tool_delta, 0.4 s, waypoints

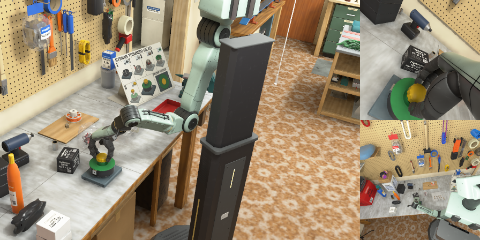R -230 1022 1403, 1 100 0, -89 1 46, 41, tips 20 25 149, 31 85 150, 8 86 150, -13 48 78. Base. Camera 1128, 5 50 86, 100 -10 0

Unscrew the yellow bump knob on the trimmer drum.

R499500499500501429484t501515498i499493498m500492498r500500495 B500500500
